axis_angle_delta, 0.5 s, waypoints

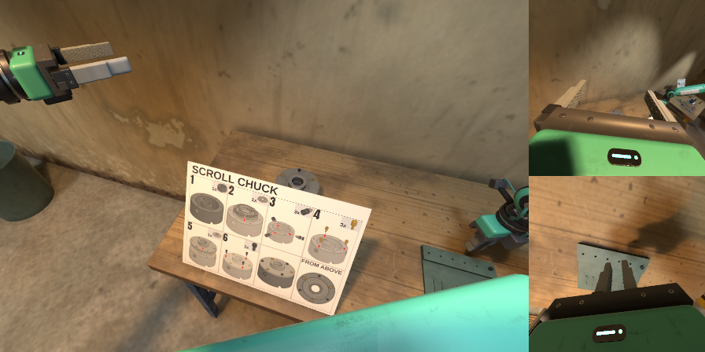R 295 -606 85, 0 1 -100, -10 -99 -1, 19. L 576 149 508, 43 -90 -7, -89 -44 14, 110. Base. Camera 129 -16 691, 63 -12 -76, -19 -98 0

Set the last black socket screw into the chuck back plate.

right position: -4.8 -5.1 -2.9; rotation: -0.03 -0.03 1.00 10.8
left position: 0.0 0.0 0.0
base: 0.0 0.0 0.0
